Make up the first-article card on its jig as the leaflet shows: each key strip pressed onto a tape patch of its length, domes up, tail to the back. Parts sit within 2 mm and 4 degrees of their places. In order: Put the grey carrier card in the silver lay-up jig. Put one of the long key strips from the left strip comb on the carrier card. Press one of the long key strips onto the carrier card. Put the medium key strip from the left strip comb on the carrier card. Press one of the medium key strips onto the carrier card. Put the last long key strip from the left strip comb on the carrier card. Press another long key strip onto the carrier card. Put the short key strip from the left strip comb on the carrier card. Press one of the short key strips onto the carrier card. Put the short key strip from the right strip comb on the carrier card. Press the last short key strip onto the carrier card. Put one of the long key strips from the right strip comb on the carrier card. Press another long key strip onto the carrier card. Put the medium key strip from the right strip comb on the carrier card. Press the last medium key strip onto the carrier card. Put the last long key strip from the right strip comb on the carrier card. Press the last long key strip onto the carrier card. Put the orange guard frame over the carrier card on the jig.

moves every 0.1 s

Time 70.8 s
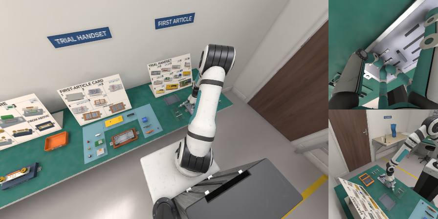C555 R562703400505600497534495406010t500487632i612464629m508511633r492511632l388463630e545558343

Rt500504501m497496500r503496500
Rt500504500m496495501r504496500
Rt500501501m496495502r503498501
Rt500502498i499500501m498498497r502499498
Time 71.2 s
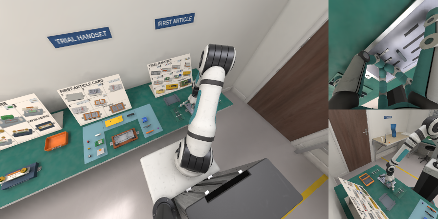C555 R562702401505600497534495406002t500491634i612464629m506507635r493507634l388463630e545558343

Rt500503496i496501503r503499496l503501503
Ri495502505l505502504
Ri494502505m498498497l506502505
Rt500502498i494502504
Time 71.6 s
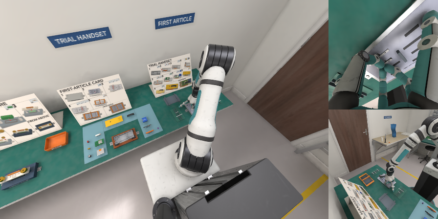C555 R562703400505600497534495406003t500491632i609465632m506507633r493508633l392465633e545558343

Ri494502505l506502505
Ri494502504l506502504
Ri495501503
Ri494502504l502501501
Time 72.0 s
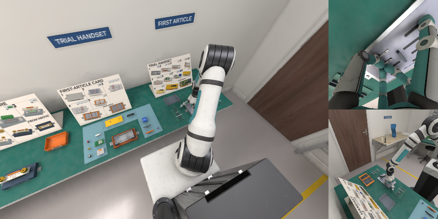C555 R562703401505600497534496406003t500491632i604466636m506507633r493508632l399467639e545558343

R500499498l503501502
Ri496501503
R500498498i495501503
R499497498i495502503
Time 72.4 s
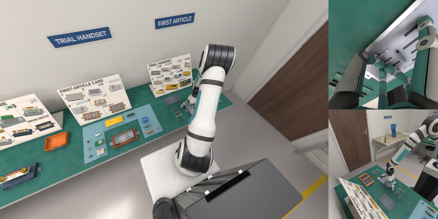C555 R562702400505600497534496406003t500491632i603467637m506507633r493507632l402468640e545558343

R499495499
R500494499
R500493499
R500494499i499500501
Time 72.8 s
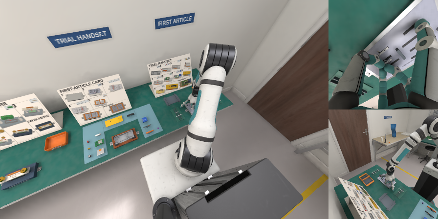C555 R561700400505600497534495406003t500491632i598468640m506507633r493507632l402468641e544557342

R500497500
hold
hold
R501500499501498500500
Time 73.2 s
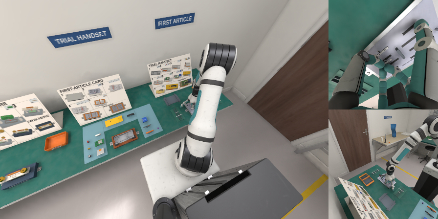C555 R561700400505600497534495406003t500491632i598468640m506507633r493507632l402468641e544556341

R501502499502495500500
R501503500502493500500
R501504500502493500500
R501504499501495500500
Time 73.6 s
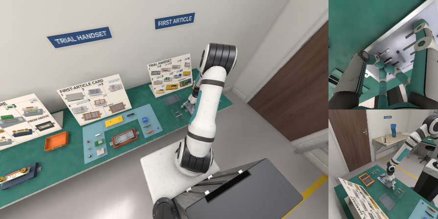C555 R562702401505600500543498410003t500491632i598468640m506507633r493507632l402468641e545557342

R501504499501497500500
hold
R500501499t500502499m498498498r502499499
Rt500501500m499499500r501500500
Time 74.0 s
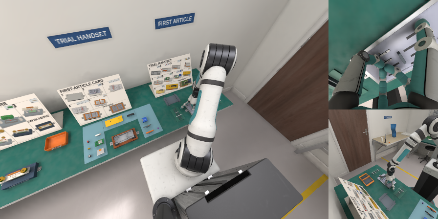C555 R562702401505600501544499410003t500491632i599468640m506507633r493508632l402468641e545557342

Rt500499500i499500500m500501500r500501500
hold
Rt500498500m501501500r499501500
Rt500498500i499500501m501501500r499501500
Rt500497500m502503500r498502500
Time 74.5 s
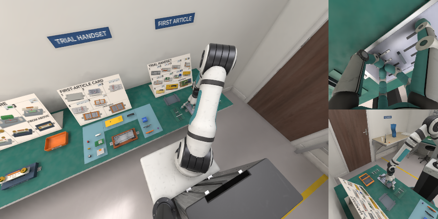C555 R562702401505600501544499410007t500489632i599468639m507508633r492509633l402468641e545557342

Rr499502500
hold
Ri498500501
hold
R500499499
R500498499i498500502
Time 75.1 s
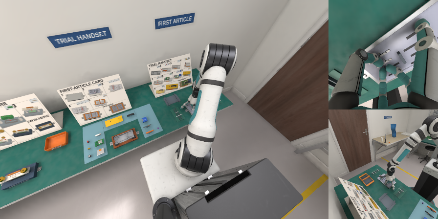C555 R562702401505600501544499410011t500487632i599468640m509511633r491510633l402468641e545557342

R500497499
R500497499
Ri499500500
hold
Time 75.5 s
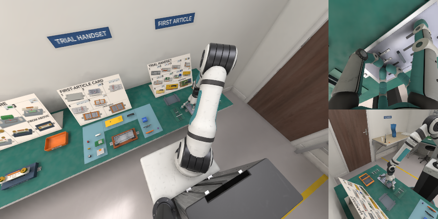C555 R562702401505600501544499410011t500487632i598469641m509511633r491510633l402468641e545557342

hold
R503498496498500500500
R505498493496501499500
R505501493496501499500
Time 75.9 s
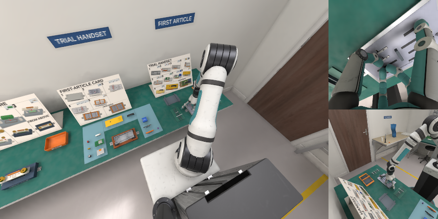C555 R563701399506600497543495410011t500487632i598468640m509511633r491510633l402468641e545557342

R504504495i504499498l497499498
R502506496499500500500i504499498
R501508497i504500498l497499498
R501508499
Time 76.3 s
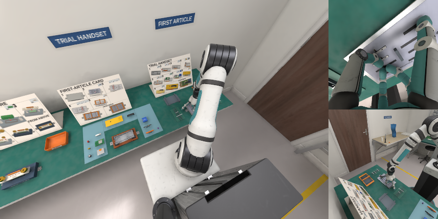C555 R564703399507600497544494410010t500488631i602466638m509511633r492510632l400467639e546558343

R501508499i502501499
R501508499
Rt500498502i501501499
Rt500497503i501501499r499501501
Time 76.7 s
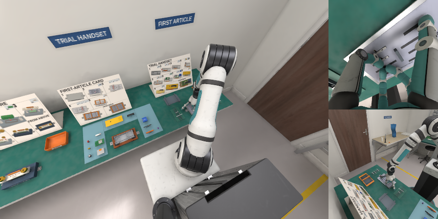C555 R564703399507600497544495410009t500488630i604467636m508511632r492510631l399467639e546558343

Ri500501500m501501501r499502502l499499499
R501506498t500497504i498502501
R501501498i497502502
R500494498t500496505m501502501
R495486495i498501502m500501501
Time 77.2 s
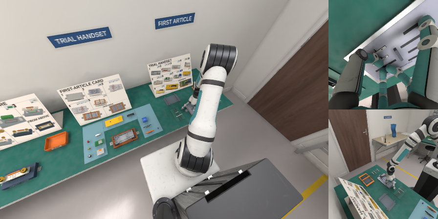C555 R564702398506600496544494410012t500486633i603468637m509511633r491511633l398467638e545557342

R487481491500500501500l499500500
R472486482501499501500t500501499i505497497m499499500r501500500l494498496
R460494476503498502500t500502498i507497494l492498494
R454499472503498502500i508497493l493498494
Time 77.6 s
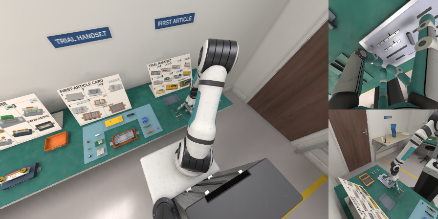C555 R553697391505600498545496411013t500485634i607466634m509511633r492512633l393465634e540550336

R454499471503498502500
R456499473503498502500i507497494l496499496
R461499476503498502500
R471500482
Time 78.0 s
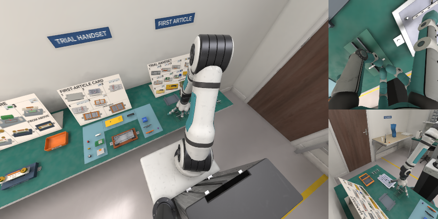C555 R534697380503600503548501412012t500486633i610464632m508511633r492511633l391465633e531545329

R482500488501499502500i503499497l498499498
R492499495
hold
Rl496499496
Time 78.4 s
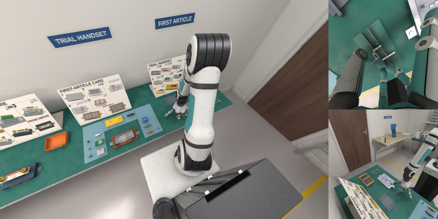C555 R529697377502600504549503413012t500486633i612464630m508511633r492511633l391465633e529544328

R501500499
hold
Rl498499498
hold
R501500499
Rl496499496
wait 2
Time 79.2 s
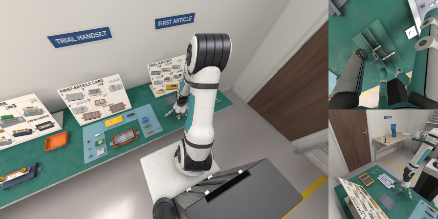C555 R529697377501600504548503413012t500486633i611464631m508511633r492511633l391465633e529544328

R500504499l498499498
R500508499
R500511499
R500511499l496499496
